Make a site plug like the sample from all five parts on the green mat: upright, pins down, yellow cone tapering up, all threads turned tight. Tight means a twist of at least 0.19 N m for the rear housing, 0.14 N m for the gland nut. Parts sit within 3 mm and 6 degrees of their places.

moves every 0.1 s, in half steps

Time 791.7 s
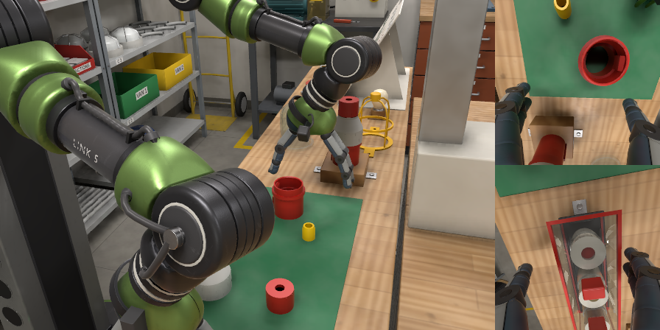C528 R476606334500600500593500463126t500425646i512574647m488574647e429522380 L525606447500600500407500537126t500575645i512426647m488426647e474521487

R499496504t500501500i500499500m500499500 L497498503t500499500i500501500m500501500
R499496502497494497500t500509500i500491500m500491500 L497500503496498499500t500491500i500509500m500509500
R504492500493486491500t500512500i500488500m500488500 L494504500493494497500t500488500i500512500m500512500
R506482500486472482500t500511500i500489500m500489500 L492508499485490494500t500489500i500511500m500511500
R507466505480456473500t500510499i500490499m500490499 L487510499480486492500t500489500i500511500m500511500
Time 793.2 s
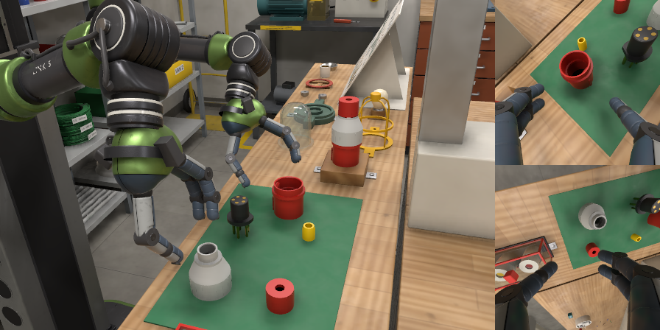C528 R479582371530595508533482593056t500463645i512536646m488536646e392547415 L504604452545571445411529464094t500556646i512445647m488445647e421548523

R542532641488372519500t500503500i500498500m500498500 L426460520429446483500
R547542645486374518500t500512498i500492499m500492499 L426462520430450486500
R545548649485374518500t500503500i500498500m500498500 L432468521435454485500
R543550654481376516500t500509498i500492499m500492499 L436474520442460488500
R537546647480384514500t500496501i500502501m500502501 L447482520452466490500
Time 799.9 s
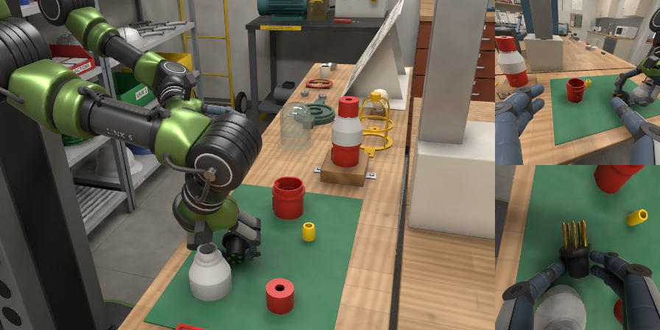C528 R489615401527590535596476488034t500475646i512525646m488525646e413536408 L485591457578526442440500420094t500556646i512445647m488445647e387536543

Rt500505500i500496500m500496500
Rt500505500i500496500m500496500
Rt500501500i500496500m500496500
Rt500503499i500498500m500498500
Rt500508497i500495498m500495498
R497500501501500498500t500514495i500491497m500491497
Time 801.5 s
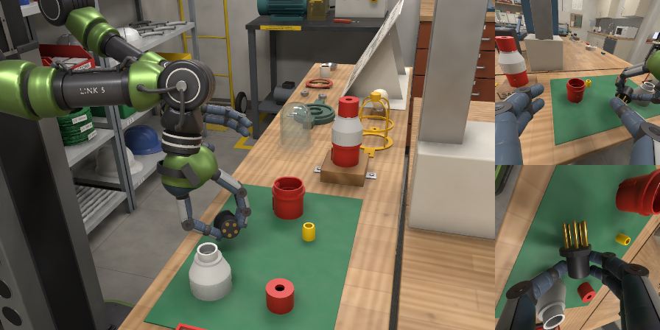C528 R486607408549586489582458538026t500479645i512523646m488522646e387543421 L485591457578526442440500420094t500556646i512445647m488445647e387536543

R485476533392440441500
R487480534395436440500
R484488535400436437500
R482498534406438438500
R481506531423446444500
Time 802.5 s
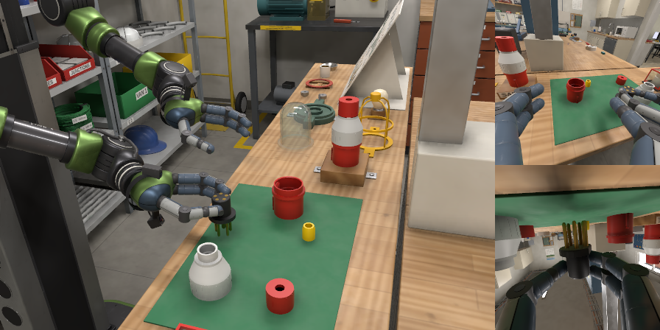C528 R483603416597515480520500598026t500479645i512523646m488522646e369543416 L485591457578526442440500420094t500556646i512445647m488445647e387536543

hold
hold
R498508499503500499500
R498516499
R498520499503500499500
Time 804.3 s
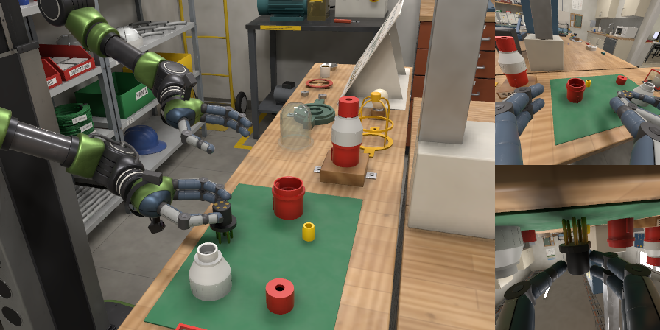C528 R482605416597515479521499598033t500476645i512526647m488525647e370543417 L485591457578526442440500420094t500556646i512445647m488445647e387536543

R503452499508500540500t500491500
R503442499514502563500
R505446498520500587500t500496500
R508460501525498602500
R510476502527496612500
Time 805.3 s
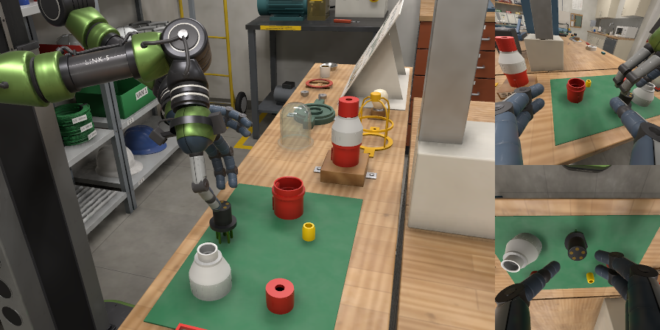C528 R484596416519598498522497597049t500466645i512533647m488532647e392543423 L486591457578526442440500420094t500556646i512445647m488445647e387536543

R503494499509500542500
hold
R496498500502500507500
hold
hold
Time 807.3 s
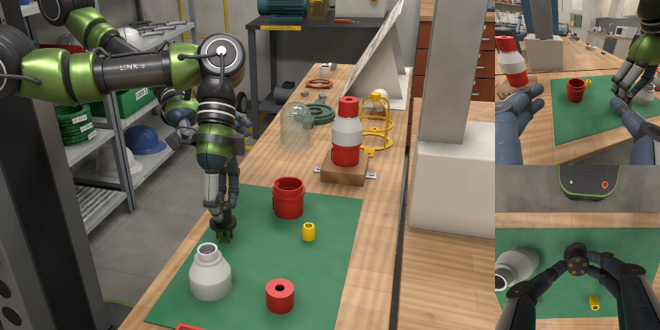C528 R484604416501600503522497597025t500477646i512521647m488519647e402541423 L485591457578526442440500420094t500556646i512445647m488445647e387536543

R498476499498494499500t500511497i500493498m500495498
R503450503500484500500t500508498i500495499m500496499
R511418511500468500500i500494498
R533406526500444500500m500495498
R561414543500418500500t500507498i500493498m500494498
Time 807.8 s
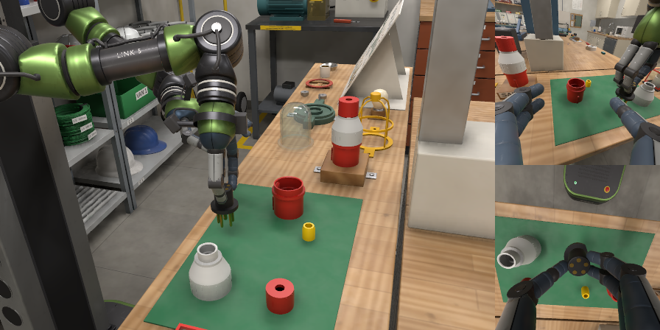C528 R486593417500600503507497600024t500479645i512521647m488519647e402541424 L485591457578526442440500420094t500556646i512445647m488445647e387536543

R587438562500396500500t500508497i500492498m500493498
R604464575500384500500t500509497m500493498
R609484577500384500500
R602494574501392498500
R584498561501412498500
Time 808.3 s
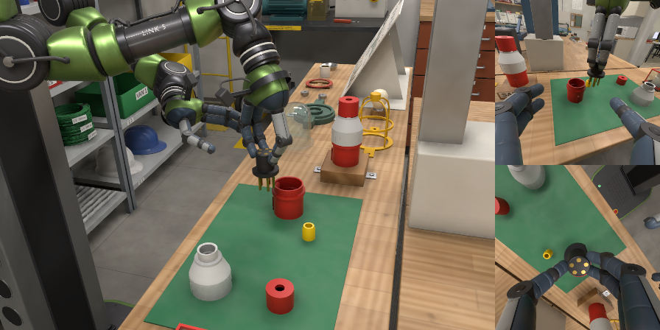C528 R506586430497600502437497578023t500480645i512521647m488519646e412538427 L486591457578526442440500420094t500556646i512445647m488445647e387536543

R560498545501436496500
R536498529501460496500
R518498515
R504498506501490498500
hold
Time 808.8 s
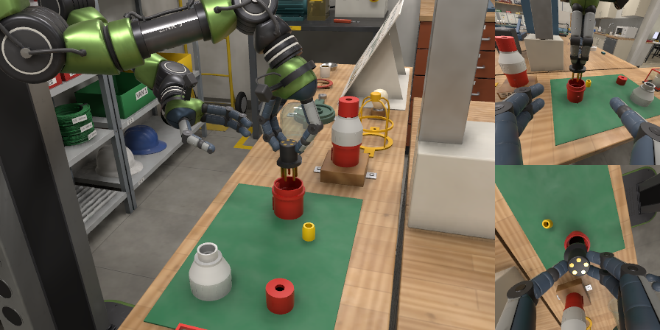C528 R514585437498600501417498556023t500480645i512521647m488519646e417536429 L485591457578526442440500420094t500556646i512445647m488445647e387536543

hold
R498500499
R498502499
R496512499500502500500
R494526498
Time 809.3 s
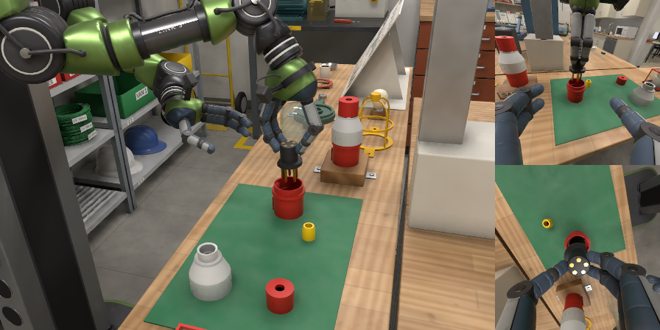C528 R514587437498600501417498555023t500480645i512521647m488519646e416536429 L485591457578526442440500420094t500556646i512445647m488445647e387536543

R494542498
R496554499
R496560499
R498562499
R498552499
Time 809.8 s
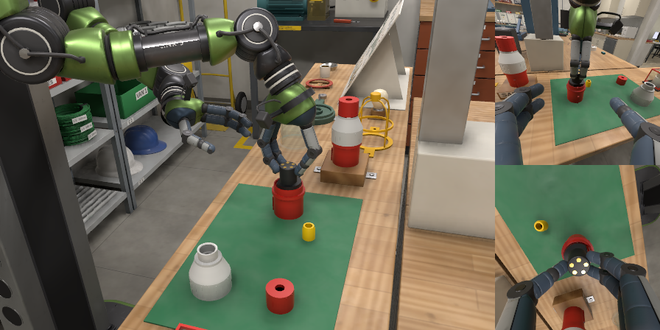C528 R514598436498600501417497556023t500480645i512521647m488519646e416536428 L485591457578526442440500420094t500556646i512445647m488445647e387536543

R498538499
R498522499
hold
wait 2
Rt500507498i500493498m500495498
R496500499500502500500t500502499i500498499m500498499
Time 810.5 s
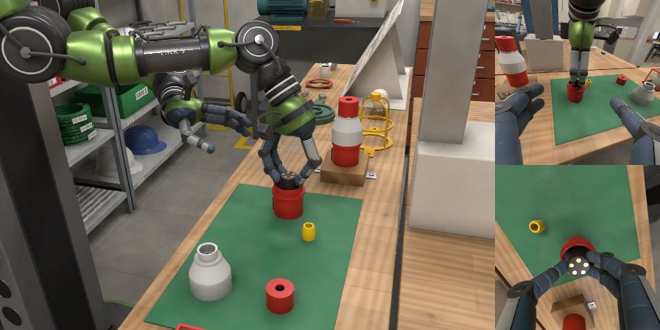C528 R514602436498600501417498556023t500480645i512521647m488519646e417536429 L485591457578526442440500420094t500556646i512445647m488445647e387536543

R496492499t500499500i500501500m500501500
R496484499t500498500i500502500m500502500
R495472496502502501500t500497500i500504500m500504500
R492464488t500496500i500505500m500505500
R473468459503504503500t500488500i500511500m500512500
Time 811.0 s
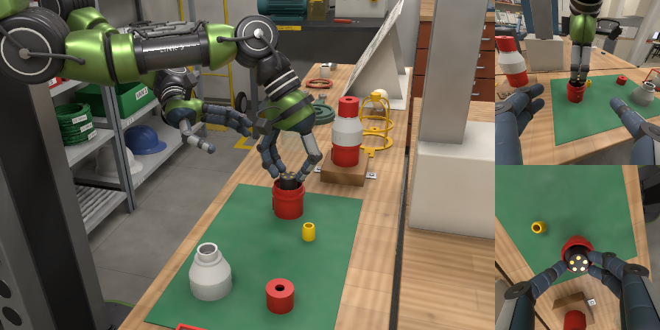C528 R514598436498600502418497557031t500476645i512524647m488523646e416536428 L486591457578526442440500420094t500556646i512445647m488445647e387536543

R452478430504504506500t500481500i500518500m500519500 L499500497
R435488404504504506500t500475500i500524500m500525500 L507508494500504500500
R425494389504504506500t500478500i500522500m500523500 L520520486500508500500
R422498381504504506500 L539536477500512500500
R421500379504506506500 L555552468502516501500
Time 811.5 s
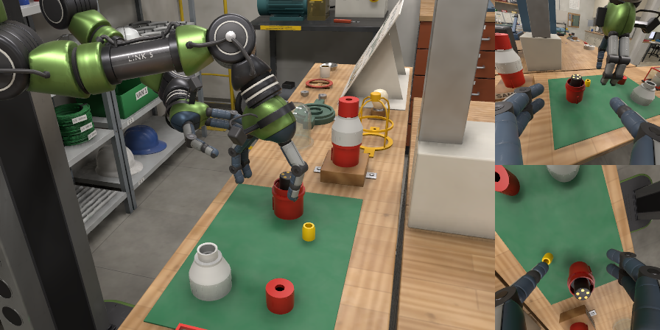C528 R502596418494600505419493559087t500448646i512551647m488551647e405540422 L488593456576526440438499422094t500556646i512445647m488445647e391538540

R420500381504506506500 L568560464502520501500
R421500383504506506500 L570562465502520501500
R422498386502504505500 L561552470502518501500
R426498394502504505500 L545540477500514500500
R439498414 L527524487
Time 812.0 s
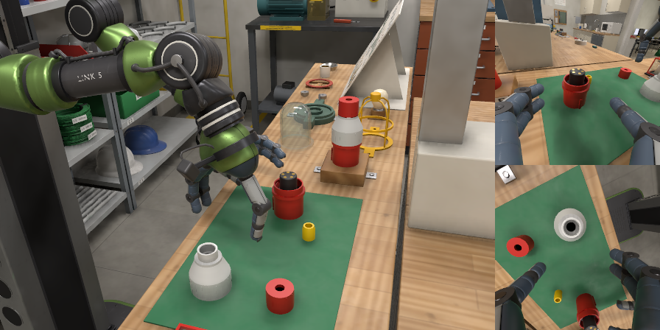C528 R487596395491599508422488561091t500445646i512553647m488554647e393543418 L501605449567526431428500430094t500556646i512445647m488445647e409543528

R456498438500502504500 L511512494
R473498464 L503502499502502501500
L500500500
hold
hold
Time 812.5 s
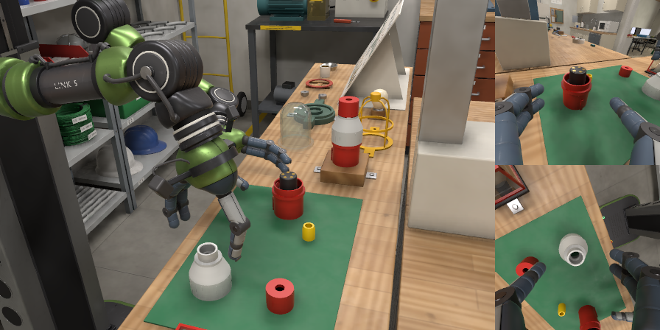C528 R481596386489599509423486562091t500445646i512553647m488554647e391543417 L503606448566526430427500432094t500556646i512445647m488445647e412543527

hold
hold
R499508502t500505500i500496500m500495500 L502504494t500495500i500505500m500505500
R501518503 L509510488
R501534503t500505500i500496500m500495500 L518516481t500495500i500505500m500505500
R501546503t500505500i500496500m500495500 L525522475498500499500t500495500i500505500m500505500
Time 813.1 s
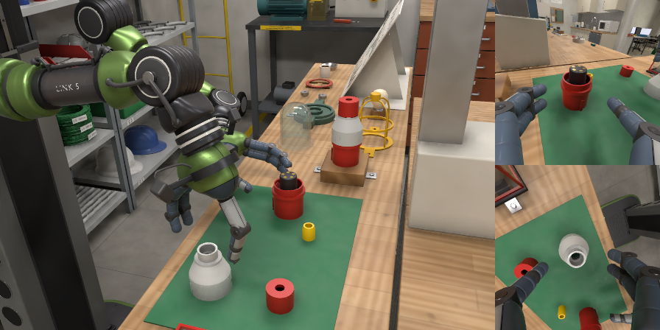C528 R481598387489599509423486562083t500450646i512550647m488549647e391543417 L504608446566526430427500432085t500551646i512449647m488449647e415544526

R499556502t500505500i500496500m500495500 L528526472t500495500i500505500m500505500
R497560501t500505500i500496500m500495500 L529526470t500495500i500505500m500505500
R497558501t500505500i500496500m500495500 L529526470t500495500i500505500m500505500
R497556501t500505500i500495500m500495500 L526524472t500495500i500505500m500505500
R497546501t500505500m500495500 L523520475t500495500i500505500m500505500
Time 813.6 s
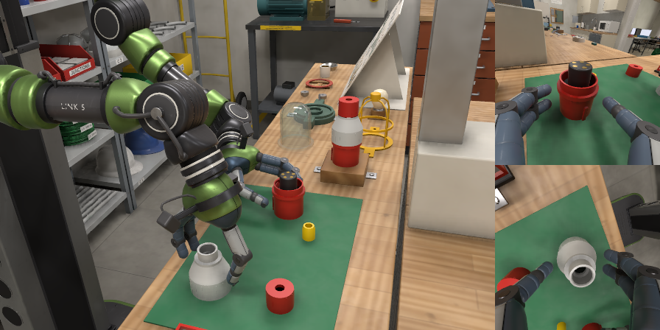C528 R481610387489599509423486562070t500457646i512545647m488543647e392543417 L510613440566526429427500432072t500544646i512456647m488456647e426544521

R497538501501500498500t500505500i500495500m500495500 L519516479t500495500i500505500m500505500
Rt500505500i500495500m500495500 L511510487t500495500i500505500m500505500
Rt500505500i500495500m500495500 Lt500495500i500505500m500505500
R499502502t500505500i500495500m500495500 Lt500495500i500505500m500505500
Rt500499500i500495500m500499500 Lt500495500i500505500m500505500
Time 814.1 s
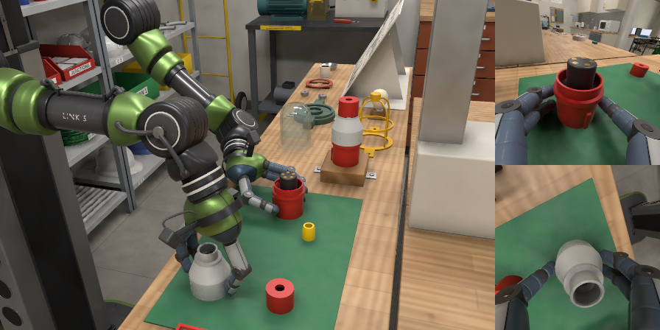C528 R481615387489599509423486562058t500463646i512538647m488538647e392543417 L513615437566526430427500432058t500537646i512463647m488463647e431543518

Rt500501500i500499500 Lt500495500i500505500m500505500
Rt500507499i500496499m500495499 Lt500495500i500505500m500501500
Rt500515497i500491498m500490498 Lt500497500i500502500m500502500
R498500499500502500500t500519496i500487498m500487498 Lt500491498i500506499m500507499
Lt500485496i500511498m500512498
Ri500487498m500486498 Lt500483495i500513497m500514497
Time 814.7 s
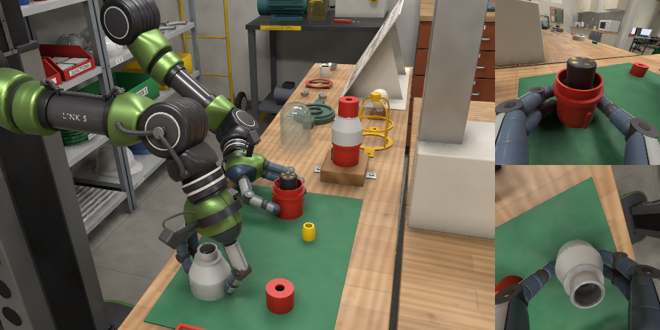C528 R481615387490599509423486562055t500464645i512537646m488537646e392543417 L513615437566526429427500432051t500533645i512466647m488465647e431543518

R497490501500498500500 Li500514497m500514497
R497474501500496500500i500486498 Lt500484496m500515497
R502444505500492500500 L504498501
R508408514500488500500 L514498503
R520388531500480500500 L517498505
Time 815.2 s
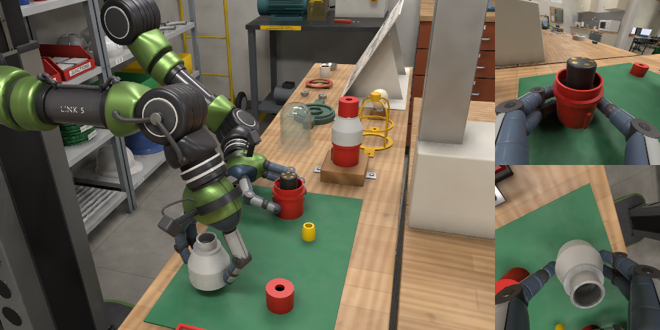C528 R482608387489599509421486560055t500464645i512537646m488536646e391543417 L513615438566526429427500432050t500533645i512466646m488466646e432543517

R538386558500472500500 L514498503
R556406582500466500500
R571434603500462500500
R579460617500460500500
R583480623502460501500
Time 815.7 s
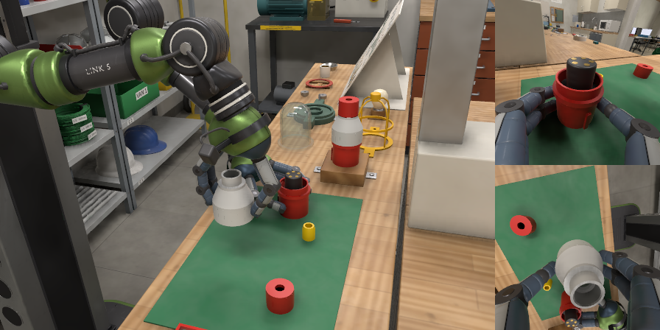C528 R493591403488599505410487541055t500464645i512537646m488536646e399542418 L515615438566526430427500432050t500533645i512466646m488466646e434543517

R584492627502460501500
R584496627502460501500
R582498624500460500500
R581496622501462498500
R567504603501468498500
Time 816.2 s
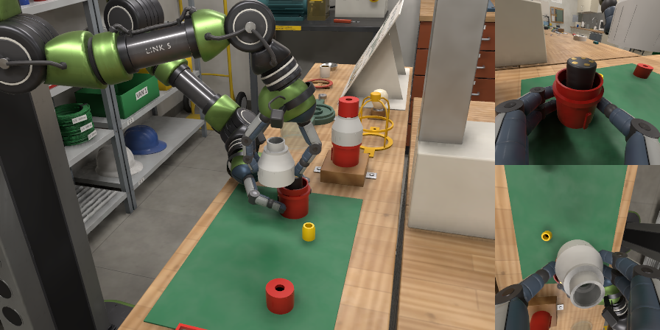C528 R510590427485599502402485514055t500464645i512537646m488536646e415537423 L515615438566526430427500432050t500533645i512466646m488466646e433543517

R548514575501478498500
R525520542503486499500
R511514517
R502506505
hold
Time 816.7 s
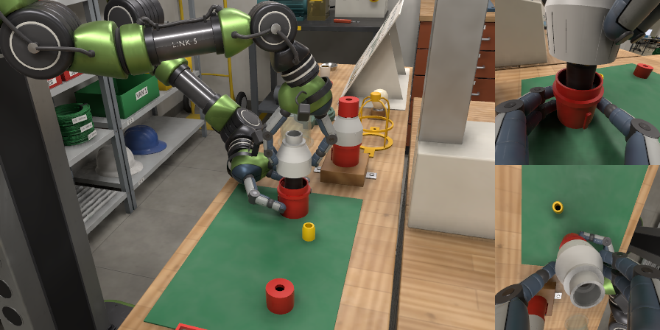C528 R517593437486599501401486503055t500464645i512537646m488536646e422533426 L515615438566526430427500432050t500533645i512466646m488466646e433543517

hold
R496508499
R496518499
R496530500
R497536501
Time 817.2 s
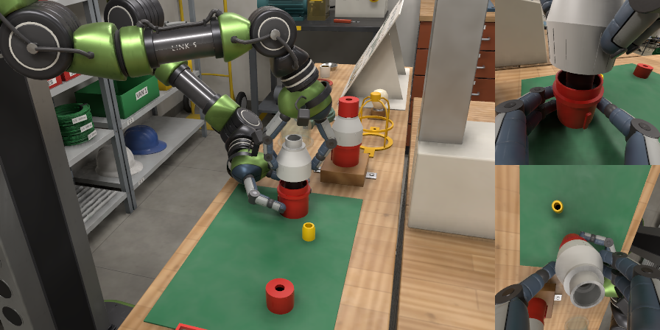C528 R517595437486599501401486503055t500464645i512537646m488536646e421534426 L515615438566526429427500432050t500533645i512466646m488466646e433543517

R497532501
R498526499
hold
hold
hold
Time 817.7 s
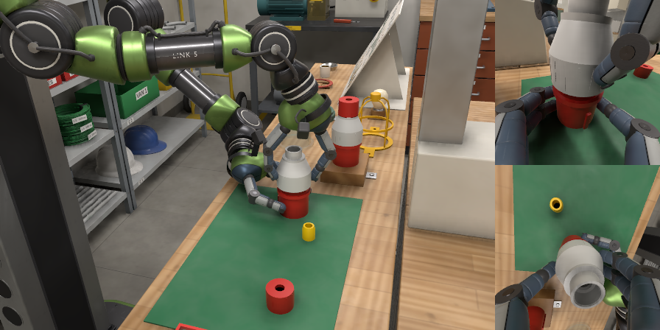C528 R517600437486599501401486503055t500465645i512537646m488537646e422533426 L515615438566526430427500432050t500533645i512466646m488466646e433543517

hold
R498500499498520499500t500523495i500482497m500481497 Lt500478494i500518496m500519496
R498502499498542499500t500524493i500481496m500480496 L498500499500498500500t500477494i500520496m500520496
R496502499500582500500i500480496 L498500499500496500500t500477493
R495502496500614500500 L498500499500494500500
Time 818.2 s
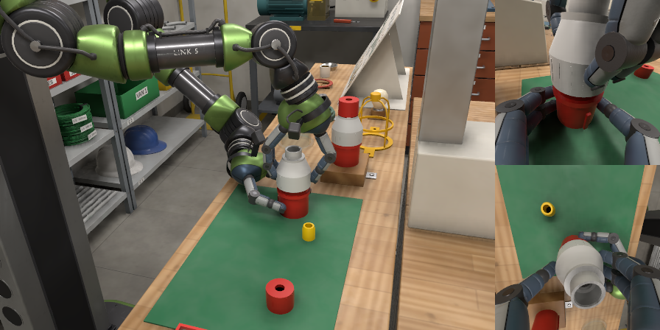C528 R517600437487599505405486529055t500465645i512537646m488536646e422533427 L515616438567526430428500431049t500532645i512467646m488466646e433543517

R495502496500638500500 L498500499500492500500
R494502498500648500500 L498498499500490500500
R494500498498650499500 L498498499500490500500
R494500498497652501500 L497498497500490500500
R492500499499652502500 L497500497500490500500
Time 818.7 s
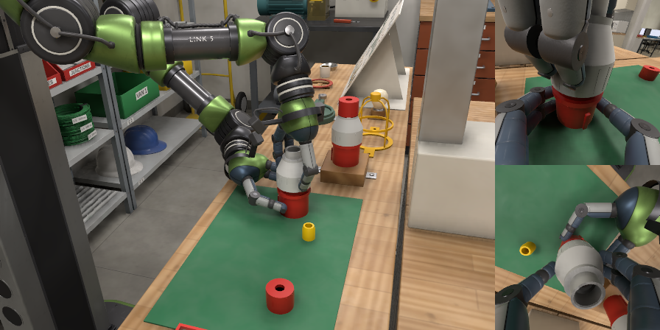C528 R517601437497599514474485596055t500465644i512536646m488536646e429529430 L515615438571526434432500426049t500532644i512466647m488465647e431543518

R494500500499652502500 L497500497500490500500
R493500502499652502500 L497500497500490500500
R493500502499652502500 L497500497500490500500t500478494i500521495m500522495
R492500503499652502500 L496500499500490500500
R492500503501652503500 L496500499500490500500
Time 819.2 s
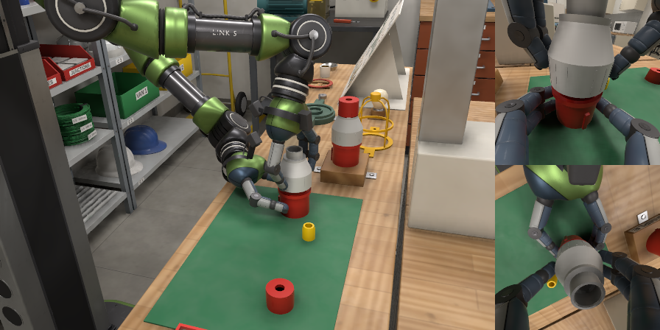C528 R516601437512599509570485570055t500465644i512536646m488536646e439522431 L515616438575526439437500422049t500531644i512466647m488465647e429543518

R494500504501652503500 L494500498500490500500
R494500504502652501500 L494500498500490500500
R494500504502652501500 L494500498500490500500
R496500505502652501500 L494500498500490500500
R498500506504652501500 L494500498500490500500
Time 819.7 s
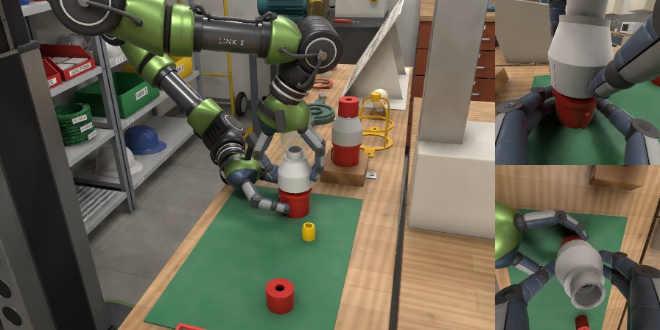C528 R516601437514599495595485474055t500465644i512536646m488536646e442519428 L515616438579526445443500418049t500531644i512466647m488465647e427543518

R499502504504652500500 L494500498500490500500
R499502504503652499500 L494500498500490500500
R499502502503652499500 L494500498500490500500
R501502503503654499500 L494500498500490500500
R502502501503654499500 L494500498500490500500
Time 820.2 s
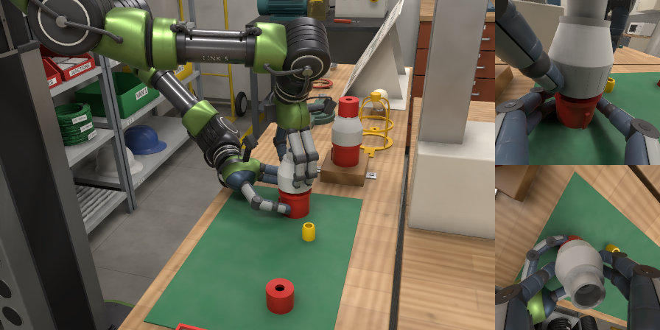C528 R516601438503599485525485404055t500465644i512536646m488536646e436525424 L515616438583526450448500414049t500532644i512466647m488465647e426543519

R502502501501652498500 L494500500500490500500
R501502498501652498500 L496500500500490500500
R501502498501652498500 L496500500500490500500
R501502498501652496500 L496500500500490500500
R501502498500644496500 L496500500500490500500
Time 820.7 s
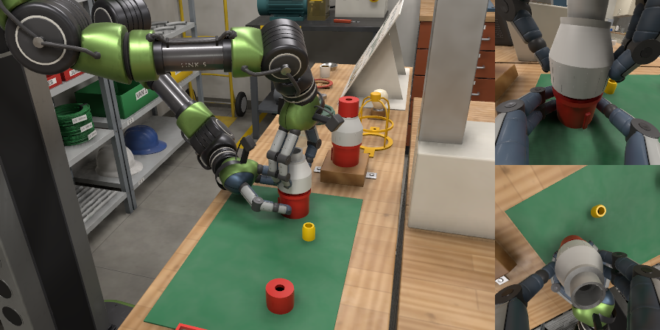C528 R517601437488599491429485431055t500465644i512536646m488536646e426531424 L515616437586526455454500411049t500532644i512466647m488466647e426544519

R499502497500632496500 L496500500500492500500
R499502497499592497500
R500500500499552497500
hold
hold
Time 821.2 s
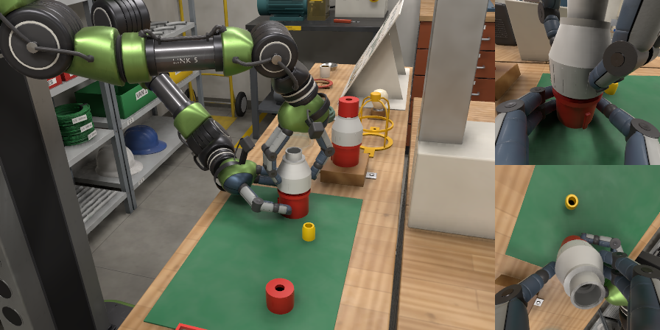C528 R517601437486599497404486474054t500465644i512537646m488536646e422533426 L515616437587526458456500410049t500532644i512466647m488466647e425544519

R498500499
hold
Rt500512498i500490499m500490499
R498502499500498500500t500501500i500500501m500500501
R498502499500488500500t500499500i500501500m500501500 L498498499
R497502501500470500500t500497500i500502500m500502500
R496500500500440500500t500496500i500503500m500503500 L497498501500502500500
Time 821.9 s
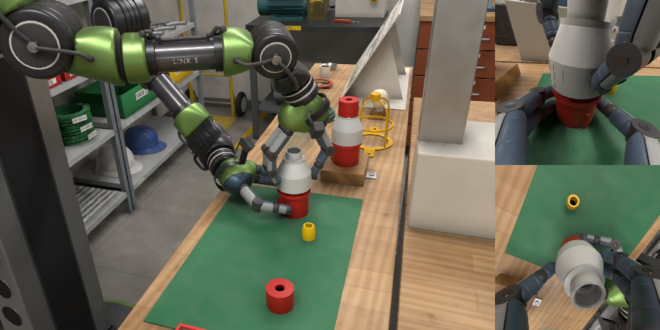C528 R517601437486599496406486469059t500463644i512539647m488538647e422533426 L515616437587526458456500410049t500532644i512466647m488466647e425544519

R495498502500402500500t500492501i500507500m500507500 L497500501500506500500
R495498502500374500500t500492501i500505500m500506500 L499500502500508500500
R497496503502358501500t500495501m500504500 L499500502500510500500
R499496504502352501500 L499500502500510500500
R497496501502350501500 L499500502500510500500
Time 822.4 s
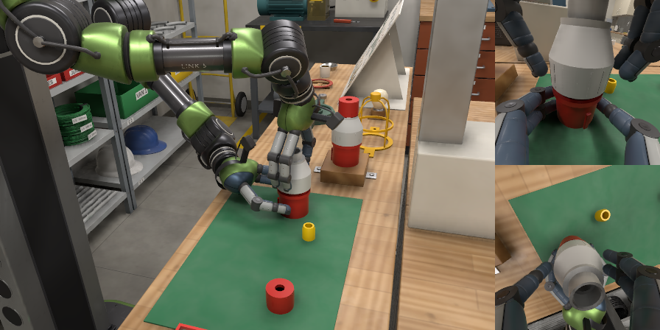C528 R516602437493599486458485411073t500454646i512544647m488544647e427530424 L515616437585526453452500412049t500532645i512466647m488466647e426544519

R497498501503348499500 L499500502500510500500
R496498500502348501500 L499500502500510500500
R495498502504348501500 L498500499500510500500
R496496500501350503500 L498498499500508500500
R494496500501350503500 L498498499500508500500
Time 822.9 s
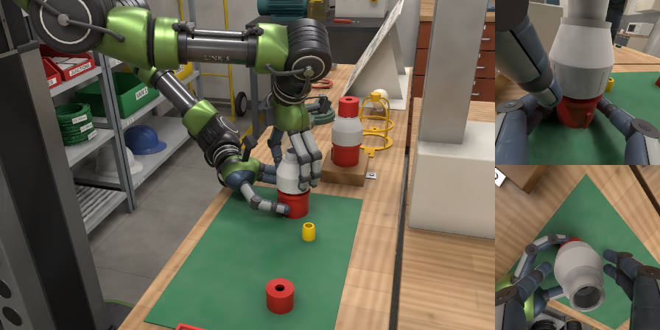C528 R516602437509599488557485419073t500454646i512544647m488544647e437523425 L515616438581526448446500416049t500532645i512466647m488466647e426543519

R494496498501350503500 L499498502500510500500
R494496498501350503500 L499500502500510500500
R497496497499350502500 L499500502500510500500
R496498499499350502500 L500500500500510500500
R497498497499350502500 L498498499500510500500
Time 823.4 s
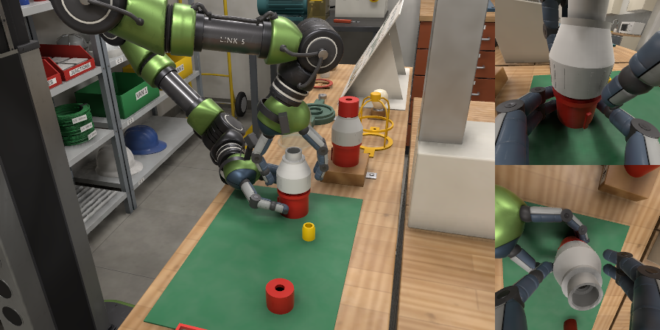C528 R516601437515599501599485509073t500454646i512544647m488544647e443518428 L515616438578526443441500419049t500532645i512466646m488466647e428543519

R497498497499350502500 L500498500500510500500
R497498497498350499500 L498498499500510500500
R499496497498348499500 L500500500500510500500
R498498499498348499500 L497500501500510500500
R499498497498348499500 L497500501500510500500
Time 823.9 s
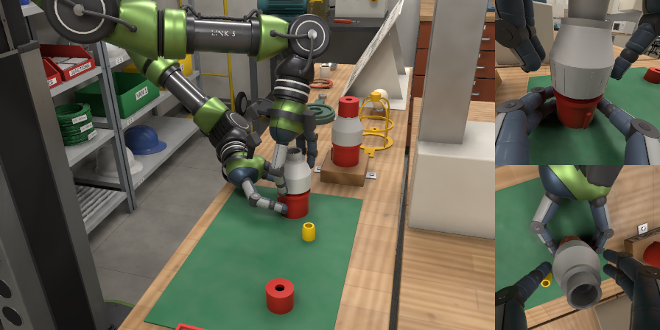C528 R516601437507599514542485590073t500454646i512544647m488544647e437523431 L515616438574526438436500424049t500532645i512467646m488466647e429543518

R501498498498350499500 L498498499500510500500
R501498498498350499500 L500498500500510500500
R500498500498350499500 L500498500500508500500
R500498500498350499500 L500498500500508500500
R499498502499350497500 L500500500500508500500
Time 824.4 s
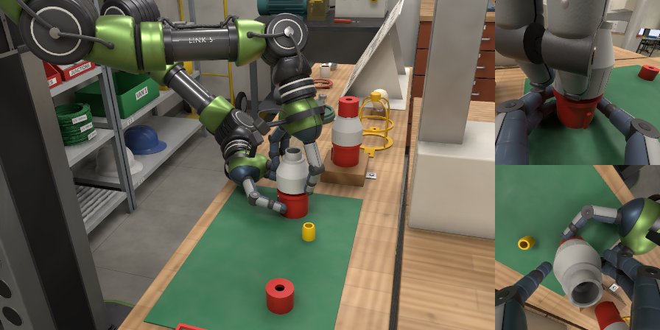C528 R517601437491599512443485581073t500454646i512544647m488544647e427530430 L515616438570526433431500428049t500532645i512467646m488466647e431543517

R500498500501354498500 L500500500500510500500
R500498500501360498500 L500500500500510500500
R501498498501388496500 L498498499500508500500
R502498501500430496500
R500498500 Lt500478495
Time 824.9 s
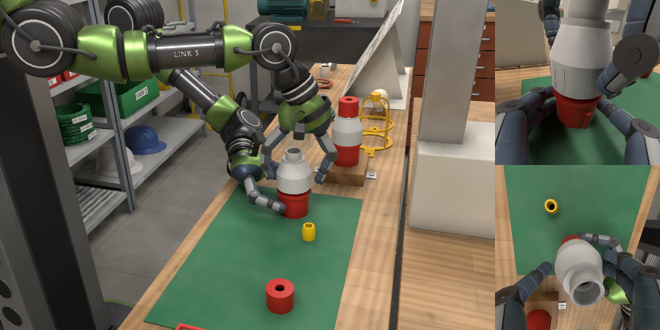C528 R517601437486599501401486508073t500454646i512544647m488544647e422533427 L515616438566526429427500432049t500532645i512467646m488466647e434543517

hold
hold
hold
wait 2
Rt500508500i500492500m500492500
Rt500512500i500488500m500488500
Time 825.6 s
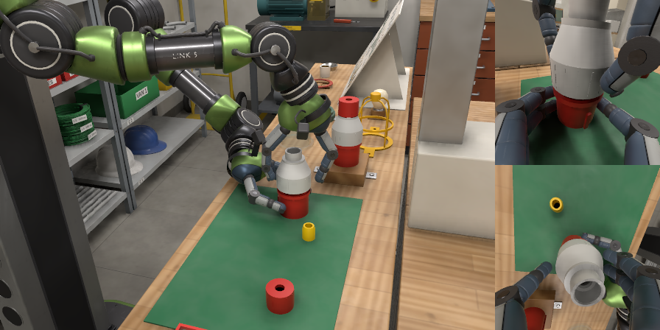C528 R517601437486599501401486504071t500455646i512543647m488543647e422533427 L515615438566526429427500432049t500533645i512467646m488466647e434543517

R496498499500502500500t500512500i500488500m500488500
R496498499500506500500t500501500i500499500m500499500
R498498499500522500500t500507498i500494499m500496499 L498500499500498500500
R498500499500542500500t500517496i500487498m500489498
R498500499502580501500t500523494i500482496m500483496 L498500499500494500500
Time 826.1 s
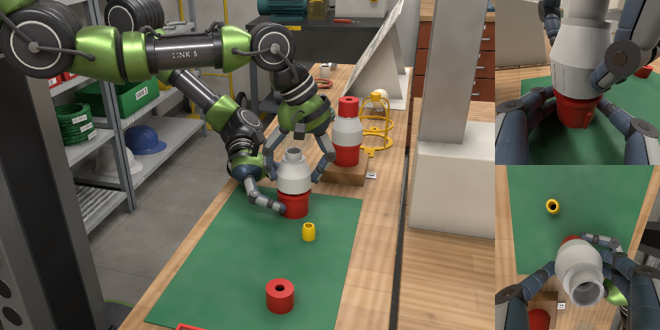C528 R517601437486599502402486513056t500464645i512537647m488536647e422533427 L515616438566526430427500432049t500533645i512467646m488466647e434543517

R497498497500612500500t500521495 L498498499500492500500
R495498496500636500500t500524494i500479496m500480496 L498498499500492500500
R494498498498648499500 L498498499500490500500
R494498498498652499500 L498498499500490500500
R494498498499652502500 L499500497500490500500
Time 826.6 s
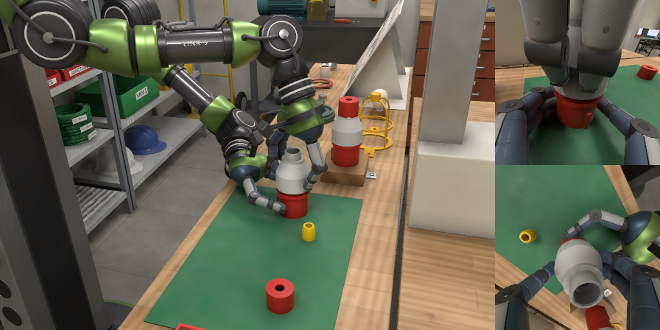C528 R517601437493599513448486584054t500464645i512536647m488535646e427530430 L515616438570526433431500428049t500533645i512467646m488466647e431543518

R494498500499652502500 L499500497500490500500
R494498500499650502500 L499500497500490500500
R493498502499650502500 L499498497500490500500
R493498502499650502500 L497498497500490500500
R492498503501652503500 L497500497501492498500
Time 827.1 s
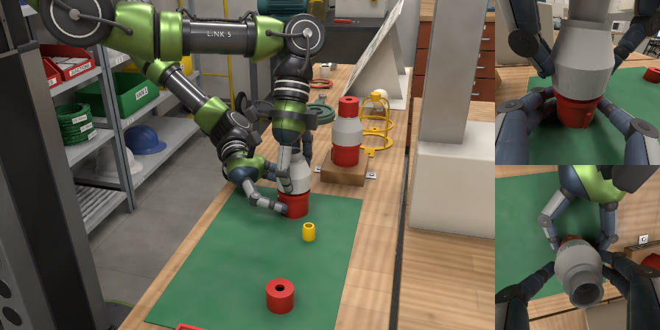C528 R516601437508599512546486588054t500464645i512536647m488535646e437523431 L515616438574526438436500423049t500533645i512467646m488466647e429543518

R492498503502652501500 L497500497501492498500
R494498504502652501500 L497500497500492500500
R493498506502650501500 L495498496500490500500
R495498507504650501500 L495500496500490500500
R496498505504650501500 L495500496500490500500
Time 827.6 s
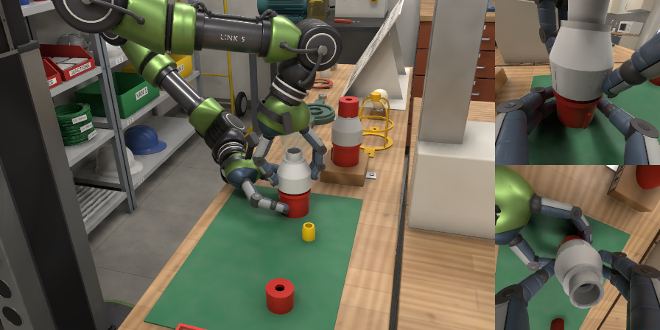C528 R516601437515599499599485504054t500464645i512536647m488535646e443518429 L515615438578526443441500419049t500532645i512467646m488466647e428543519

R498498506503652499500 L495500496500490500500
R499500504503652499500 L495500496500490500500
R499500504503652499500 L495500496500492500500
R499500502503650499500 L493500495500492500500
R501500503503650499500 L495500496500492500500
